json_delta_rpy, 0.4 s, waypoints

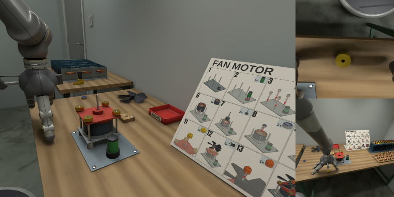R 334 -256 836, 1 3 -100, 13 99 3, 152, tips 0 -92 176, 30 124 157, 0 90 178, -30 124 157. Camera 223 -852 1111, 66 67 -33, 73 -69 5

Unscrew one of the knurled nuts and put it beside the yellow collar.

{"arm": {"position": {"x": 20.6, "y": -27.7, "z": 48.7}, "rotation": {"roll": -0.1, "pitch": -0.1, "yaw": -16.7}, "grip": 0.85, "thumb": {"thumb_x": 0.0, "thumb_y": 15.0, "thumb_z": -0.3}, "index": {"index_x": 0.0, "index_y": -0.1, "index_z": 0.1}, "middle": {"middle_x": 0.0, "middle_y": -17.8, "middle_z": -0.5}, "ring": {"ring_x": 0.0, "ring_y": 0.3, "ring_z": -0.3}}}
